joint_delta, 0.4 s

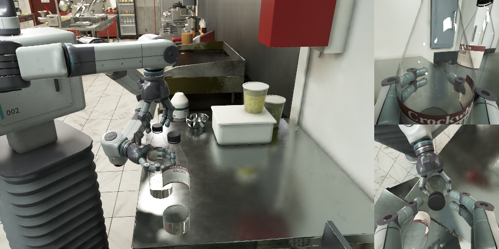R joints 105 -14 -96 63 -74 87 168, 397 224 262, 0 0 -100, 4 100 0, 50, tips 0 -34 145, 12 33 147, -12 33 147. L joints 4 53 -63 122 -67 -78 -165, 435 229 134, 98 21 -5, 21 -98 0, 36, tips 0 28 143, 12 -24 143, -12 -25 144. Torso joints 349. Camera 1015 -336 648, -60 68 -42, 75 66 -1

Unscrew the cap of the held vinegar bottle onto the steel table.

R500500500500500500499491t500505500i500495500m500495500 L499499499497499500502485t500475491i500519495m500519495
